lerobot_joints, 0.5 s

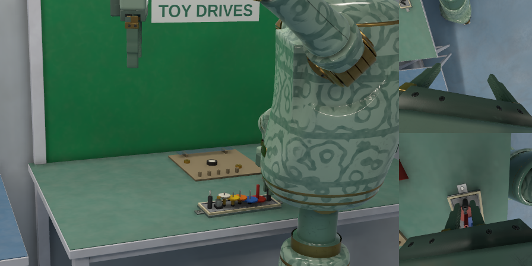R joints -50 2 19 129 46 -95 -6, 73 -337 848, 0 0 -100, -36 93 0, 23. L joints 135 42 -115 94 159 -115 84, 443 241 1337, 0 0 -100, 0 100 0, 110. Torso joints 468. Base. Camera 367 1529 1550, -4 -96 -27, -100 3 3
{"right_j1.pos": -50.1, "right_j2.pos": 2.3, "right_j3.pos": 19.4, "right_j4.pos": 129.4, "right_j5.pos": 45.7, "right_j6.pos": -95.0, "right_j7.pos": -6.0, "right_grip.pos": 21, "left_j1.pos": 135.5, "left_j2.pos": 41.7, "left_j3.pos": -115.4, "left_j4.pos": 93.6, "left_j5.pos": 159.5, "left_j6.pos": -115.1, "left_j7.pos": 84.1, "left_grip.pos": 100, "t1.pos": 468.2, "forward.pos": 0.0, "left.pos": 0.0, "turn_left.pos": 0.0}

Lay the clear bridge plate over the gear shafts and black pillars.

{"right_j1.pos": -50.3, "right_j2.pos": 6.5, "right_j3.pos": 27.3, "right_j4.pos": 140.0, "right_j5.pos": 61.8, "right_j6.pos": -111.8, "right_j7.pos": 3.6, "right_grip.pos": 21, "left_j1.pos": 135.4, "left_j2.pos": 41.5, "left_j3.pos": -115.4, "left_j4.pos": 93.5, "left_j5.pos": 159.4, "left_j6.pos": -115.0, "left_j7.pos": 84.1, "left_grip.pos": 100, "t1.pos": 468.5, "forward.pos": 0.0, "left.pos": 0.1, "turn_left.pos": 0.0}
